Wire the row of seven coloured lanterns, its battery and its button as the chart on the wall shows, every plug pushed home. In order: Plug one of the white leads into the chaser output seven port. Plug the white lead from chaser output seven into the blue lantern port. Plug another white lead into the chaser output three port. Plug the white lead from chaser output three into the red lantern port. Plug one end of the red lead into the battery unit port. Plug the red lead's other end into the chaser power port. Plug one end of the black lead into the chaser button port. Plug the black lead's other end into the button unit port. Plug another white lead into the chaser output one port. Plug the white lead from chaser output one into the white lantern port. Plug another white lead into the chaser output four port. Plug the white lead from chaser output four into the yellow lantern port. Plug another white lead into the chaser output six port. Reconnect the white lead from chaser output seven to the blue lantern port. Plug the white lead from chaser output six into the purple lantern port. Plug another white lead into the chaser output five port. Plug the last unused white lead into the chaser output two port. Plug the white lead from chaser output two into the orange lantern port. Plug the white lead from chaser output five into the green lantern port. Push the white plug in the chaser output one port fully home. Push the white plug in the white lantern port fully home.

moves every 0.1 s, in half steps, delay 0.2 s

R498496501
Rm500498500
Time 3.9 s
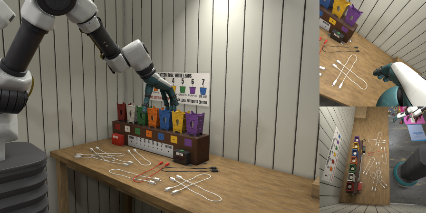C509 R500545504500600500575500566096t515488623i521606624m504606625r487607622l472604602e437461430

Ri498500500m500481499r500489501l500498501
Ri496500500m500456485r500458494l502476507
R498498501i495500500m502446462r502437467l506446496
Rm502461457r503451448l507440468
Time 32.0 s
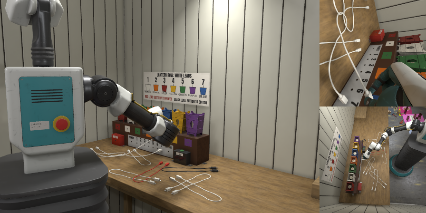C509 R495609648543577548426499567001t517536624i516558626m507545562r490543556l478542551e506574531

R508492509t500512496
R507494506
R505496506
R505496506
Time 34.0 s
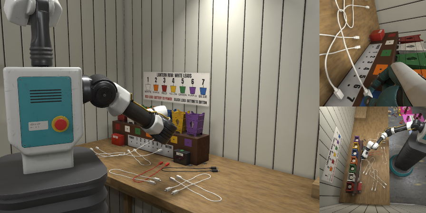C509 R499608652539578549422500563000t518538624i518558626m507545562r490543556l478542551e504572535

R509500505
hold
hold
R504498501500500500500t500511496i501486495
R499496498t500499500i500499500
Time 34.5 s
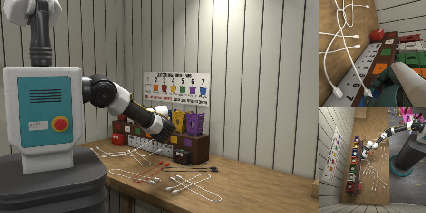C509 R500608653539578549422499563000t518538623i518558626m507545562r490543556l478542551e504572536

R499498498t500498500i500502500
R499498498t500496500i500504500
R497494495t499493500i499506499m500499503r500499502l500499501
R496490493i498505499m500499506r500497503l501497503
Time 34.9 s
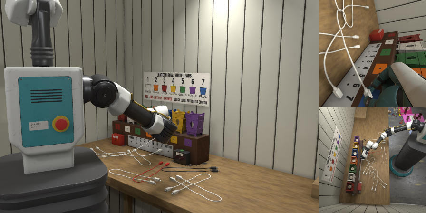C509 R500608653539578549422499563002t518536624i518561627m507545562r490543556l478542551e505572535

R488476484502500501500t498495500i497502499r500498506l500499504
R476464474m499500506r500499504l501499503
R463452470499506504500t499499501m499500506l500501504
R454448472495514509500m500500502r500500502l501499504
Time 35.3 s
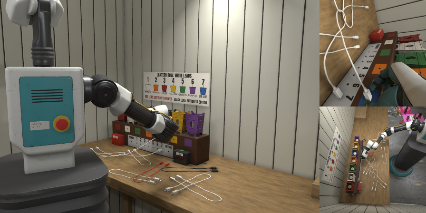C509 R499605651539577550422499563011t516529624i516566625m507544568r490540560l478540554e509569533

R447460476494522515500m500500502r500500502l501499504
R440484476494526519500m500500502r500500502
R439502474495528524500r500500502l500500501
R442514471495528524500r500500502
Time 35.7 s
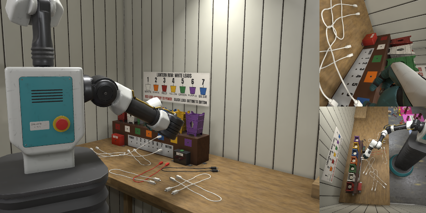C509 R489597645538582543431495572011t516528625i515566625m506543572r490540563l479539559e509569532

R443522467495526526500r500500502
R444526463497526526500
R447528462497526526500
R450528463497524524500
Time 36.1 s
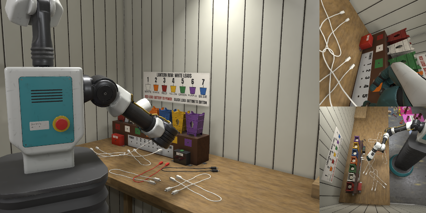C509 R476601638529590532449486585011t516529625i515566625m506543574r490540566l478539559e503579529

R460522467498520520500
R468516474499516516500
R482510484499508510500
R491502495
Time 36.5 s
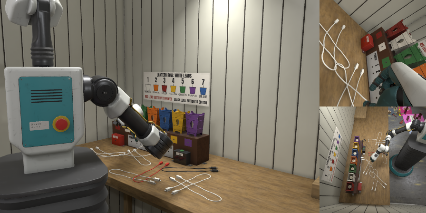C509 R466608630518595527467480592011t516529625i515566625m506543574r490540566l478539559e498586524

R498496499500500500500
hold
hold
hold
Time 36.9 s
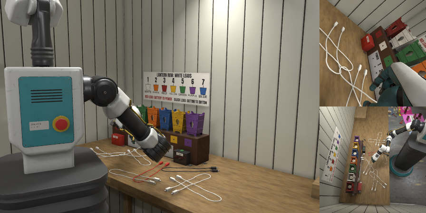C509 R464609629516595526470479593011t516529625i515566625m506543574r490540566l479539559e498587524

B504500499
B512500496
B521499492
B528499489
B535499487
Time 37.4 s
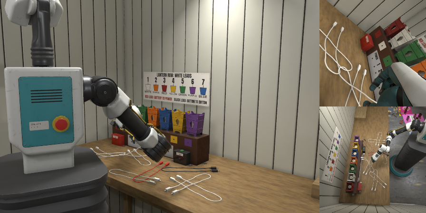C509 R465608631516595527470479593011t516529625i515566625m506543574r490540566l479539559e496587527

B540498485
B544498483
B546498483
B546498483
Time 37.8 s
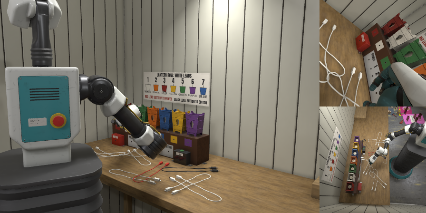C509 R465608644517595526474479594011t516529625i515566625m506543574r490540566l479539559e492587539

B545498483
B542499484
B538499485
B532499487
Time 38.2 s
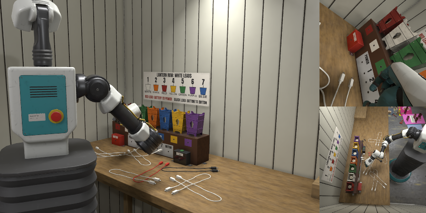C509 R466609660519595524479480596011t516529625i515566625m506543574r490540566l478539559e488587553

B526499490
B518499494
B510499497
hold
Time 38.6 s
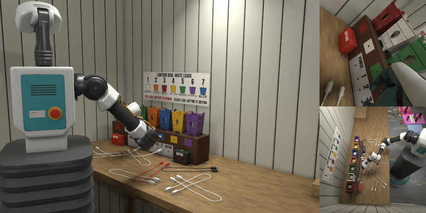C509 R467609670520595524483480596011t516529625i515566625m506543574r490540566l478539559e486587561

hold
hold
hold
hold
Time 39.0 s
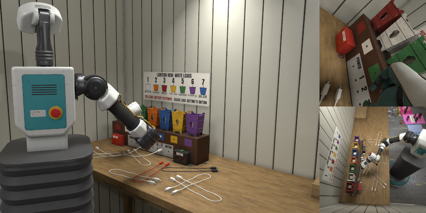C509 R467608670520595524483479596011t516529625i515566625m506543574r490540566l479539559e486587562

hold
hold
hold
hold
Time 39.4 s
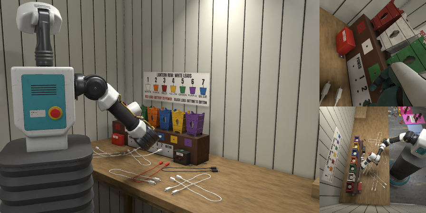C509 R467609671520595524483480596011t516529625i515566625m506543574r490540566l479539559e486587562

R492502498503512511500
R488508497506522523500
R485514496508530529500
R485516496509536534500
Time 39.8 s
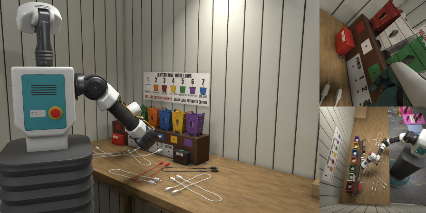C509 R466609671515596524490477597011t516529625i515566625m506543574r490540566l479539559e485588561

R485518496508538536500
R486520498510540536500
R488524499510540538500
R490526499510538538500
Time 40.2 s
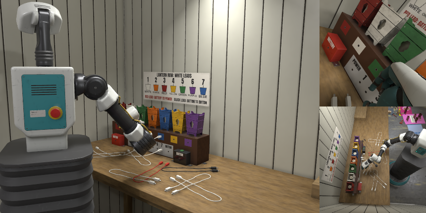C509 R463613670497596528523473594011t516529625i515566625m506543574r490540566l479539559e479594557

R494526500510538538500
R496528501508540538500
R498530499508540536500
R502530499508540536500
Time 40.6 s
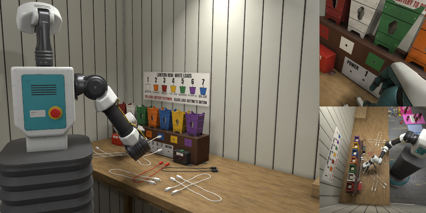C509 R461620671480590538556479580011t516529625i515566625m506543574r490540566l478539559e474598555

R507530498509538532500
R514528496507534527500
R516524494504528522500
R516518496503522518500
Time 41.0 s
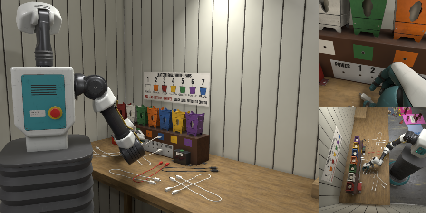C509 R462627671471581551581492559011t516529625i515566625m506543574r490540566l478539559e469601552

R509510496504512509500
R502500499501504502500
hold
R498496499
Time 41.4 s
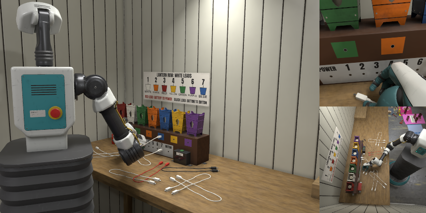C509 R465630671469576557588500547011t516529625i515566625m506543574r490540566l478539559e469601552

R498498499
R494508507500504500500
R492516514500508500500
R491520518499508498500
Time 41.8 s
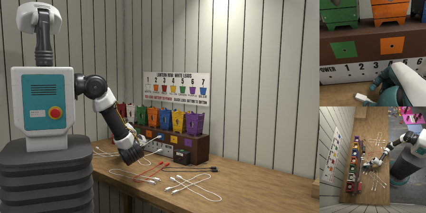C509 R465631671470576557589500546011t516529625i515566625m506543574r490540566l479539559e468601552

R492520514499506498500
R493518510
R496514507
R498506501
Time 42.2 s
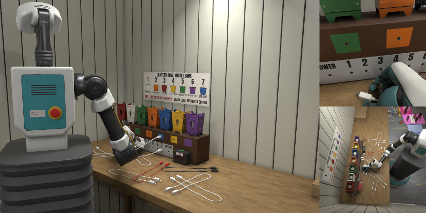C509 R463636675473577558591500542011t516529625i515566625m506543574r490540566l478539559e461603556

Rt498499500
hold
Ri499499500
Rt497505500i499496500
Rt498505500i500496500
Rt498506500i500495500
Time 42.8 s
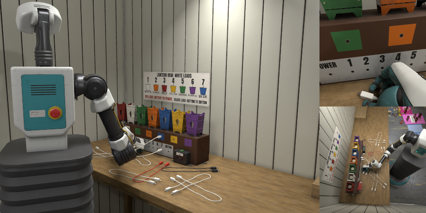C509 R463636675473577558591499542010t517529625i515565625m506543574r490540566l478539559e461603556

Rt498506499i500495500
Rt498506499i500495500
Rt499506500i501494500
Rt499500499i500498499
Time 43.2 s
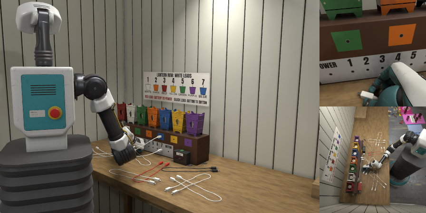C509 R463636675473577558591499542002t516535625i515561626m506544574r490540566l478539559e461603556

Rt499505498i501493498r500500499
Rt500510496i502488496m500500497r500500497l501500497
Rt500514495i502486495
Rm500500497r500500497
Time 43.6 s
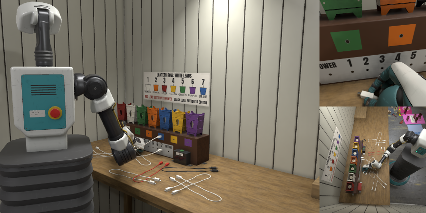C509 R463636675473577558591499542000t517536624i516558626m506544573r490540565l479539559e461603556

Rm500500497r500500497l501500497
Rm500500497
Rt500513496m500500497r500500497l500500498
Rm500500497r500501497l500500498
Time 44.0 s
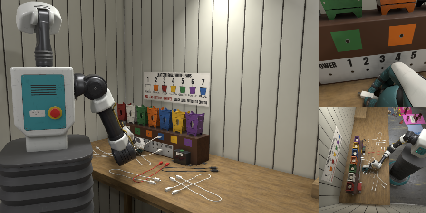C509 R463636675473577558591499542000t517536624i516558625m506544569r490540561l479539555e461603556

hold
Rm500500497r500501498l500501498
R499500498t500516494i503484494m500500497
R499490496t501522491i504478491r499501499l500501499
R500474494500504500500t501523490i504477490m500501498r499501499l500501499
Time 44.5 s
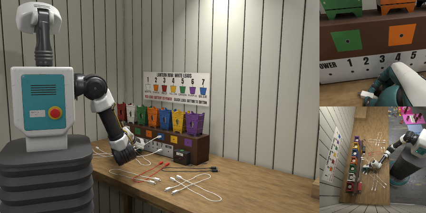C509 R463636675473577558591499542000t517537624i516558625m507544565r490541557l479540552e461603556

R496454491502518501500t501516494i502484493
R491444487504532499500t501510497i500489496r500501499l500501499
R491444487506544500500t502511497i501488496
R493450488506552500500t502513496i502485495r500501499
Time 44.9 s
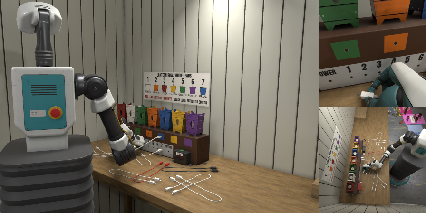C509 R463629673481576562595499530000t515537624i516559625m507545563r490542556l478541551e459604557

R497460489504556501500t502516494i503483494
R500472487501556502500t502519493i503481492
R500486485501558502500t503521491i504479491
R500502485499558502500t503523490i504477489
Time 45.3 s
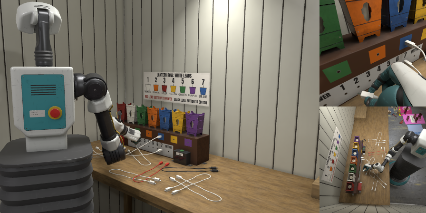C509 R464620671506574567600500491000t516537624i516558626m507545563r490543556l478542551e445604564

R498516485498556501500i504477490
R499528483496554501500t502519492i501480491
R503532488496550501500t503512496i499486495
R509530496496544501500t503511497i501488496
